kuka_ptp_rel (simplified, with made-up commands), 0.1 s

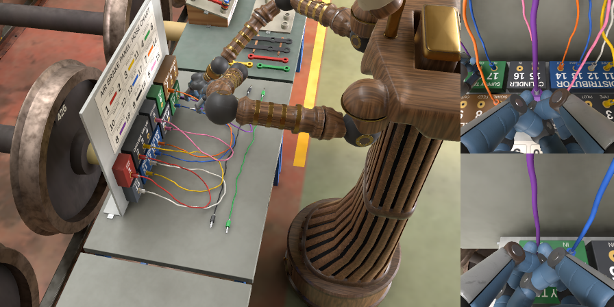R joints 43 87 -122 90 45 -41 31, 857 -292 67, 57 0 -82, 58 71 40, 0, tips 0 27 133, -29 2 101, 2 13 176, -11 -1 179. L joints 13 102 -114 108 56 -70 62, 720 -70 230, 57 0 -82, -58 71 -41, 0, tips 0 -28 135, -29 -2 100, 4 -16 175, -15 4 174. Torso joints 442. Base. Camera 221 1337 1705, 17 -62 -77, -98 -22 -4

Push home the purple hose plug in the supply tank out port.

R: PTP_REL {A1 -0.46, A2 0.14, A3 0.00, A4 -0.87, A5 0.88, A6 0.39, A7 -0.64}
R: SET_middle({middle_x -1.0, middle_y -0.9, middle_z -0.7})
L: PTP_REL {A1 0.00, A2 0.02, A3 0.03, A4 -0.05, A5 0.07, A6 0.02, A7 -0.07}
SET_base({forward -0.3, left 0.0, turn_left -0.05})
